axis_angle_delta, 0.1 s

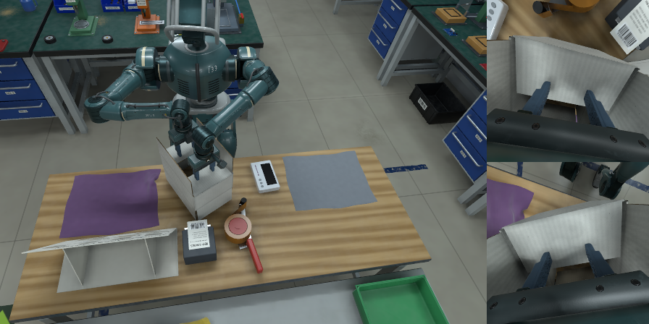R 388 -56 202, 4 1 -100, -57 82 -1, 59. L 506 15 201, -4 -3 -100, 56 -83 0, 60. Base. Camera 1208 51 1167, -61 10 -79, 9 99 5

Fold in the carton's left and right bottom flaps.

right position: 0.0 0.0 -1.0; rotation: -0.95 0.29 -0.06 0.2; gripper: 6.0
left position: -0.1 -0.1 -1.0; rotation: -0.22 0.92 -0.34 0.1; gripper: 6.0
base: 0.0 0.0 0.0
